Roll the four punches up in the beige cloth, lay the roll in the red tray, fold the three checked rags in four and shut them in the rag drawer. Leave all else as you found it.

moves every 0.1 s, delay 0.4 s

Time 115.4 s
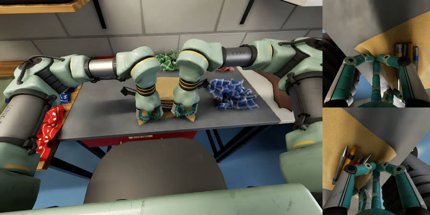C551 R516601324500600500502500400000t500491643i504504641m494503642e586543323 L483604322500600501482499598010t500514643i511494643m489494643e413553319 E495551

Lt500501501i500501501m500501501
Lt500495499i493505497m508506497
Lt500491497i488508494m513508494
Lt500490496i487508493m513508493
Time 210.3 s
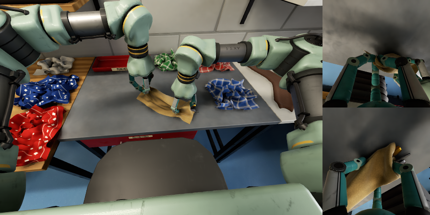C551 R522598332500600500533500406036t500465646i512509639m479519643e591535321 L483579339500600500558500582001t500509643i508497644m494494643e418522313 E495551

Rt500531488i484488489m525478484
Rt500532487i483488488m526477483
Ri482487487m527476482
hold
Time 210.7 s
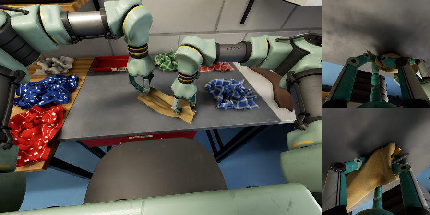C551 R522598332500600500533500405035t500465646i511508640m480520644e591535321 L483579339500600500558500582001t500509643i508497644m495494643e418522313 E495551

Rt500532486
hold
R500503498
R500502498
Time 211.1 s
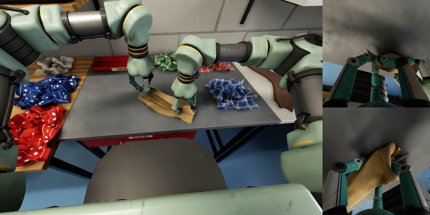C551 R522598333500600500533500405034t500466646i510508640m481520644e591535321 L483579339500600500558500582001t500509643i508497644m495494643e418522313 E495551

Ri483488488
hold
hold
hold
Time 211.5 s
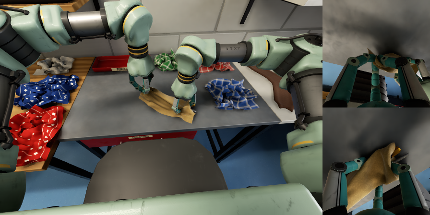C551 R522598333500600500532501405033t500466646i509507640m483521644e591535321 L483579339500600500558500582001t500509643i508497644m495494643e418522313 E495551

hold
hold
R500503498
hold
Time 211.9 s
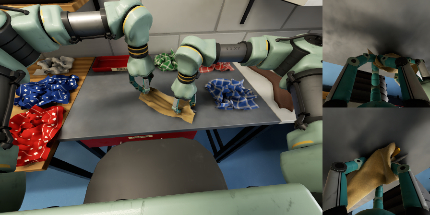C551 R522598333500600501532501405032t500466646i509507639m483521644e591535321 L483579339500600500558500582001t500509643i508497644m495494643e418522313 E495551

R500502498
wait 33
Rt500532486i486490490
hold
Ri488492492m524475483
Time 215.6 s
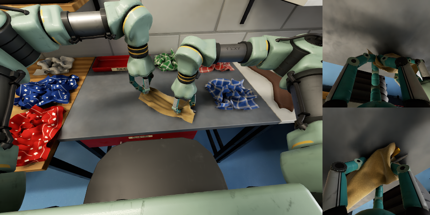C551 R522598333500600501532501405032t500466646i508507639m483521643e591535321 L483579339500600500558500582001t500509643i508497644m495494643e418522313 E495551

hold
hold
hold
Rm523474482
